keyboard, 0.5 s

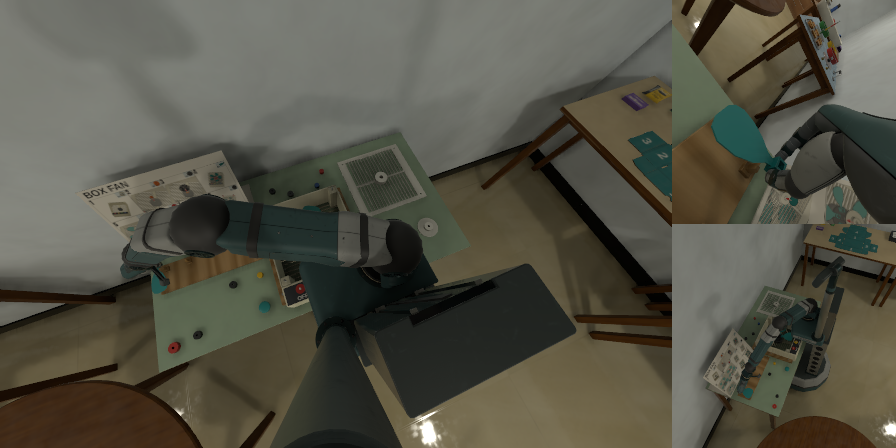R -615 758 140, -11 95 28, -94 0 -35, 5, tips 15 32 124, 16 59 125, 7 45 62. Base. Camera 1573, 0 93 36, 100 0 0

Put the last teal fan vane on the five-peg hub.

> w1 x5 B -92 6 -7.3
